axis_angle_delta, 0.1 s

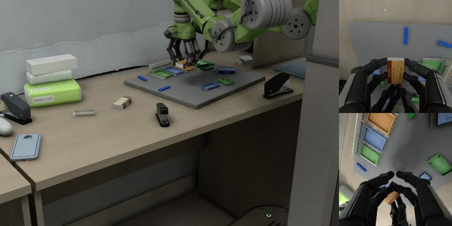R 451 -9 117, 17 24 -96, -84 -47 -26, 3, tips 18 -10 146, 18 9 147, -18 9 147, -18 -9 146. L 441 61 112, 0 -7 -100, 100 0 0, 32, tips 18 24 146, 18 -24 146, -18 -24 146, -18 23 146. Base. Camera -645 1334 625, 62 -68 -39, -74 -67 1

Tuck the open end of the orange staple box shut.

right position: 0.0 0.0 0.0; rotation: 0.28 -0.05 0.96 0.1; gripper: 0.3; thumb: 0.0 0.0 0.0; index: 0.0 0.0 0.0; middle: 0.0 0.0 0.0; ring: 0.0 0.0 0.0
left position: 0.0 0.0 0.0; gripper: 1.7; thumb: 0.0 -0.7 -0.2; index: 0.0 1.1 -0.3; middle: 0.0 1.2 -0.3; ring: 0.0 -1.4 -0.5
base: 0.0 0.0 0.0
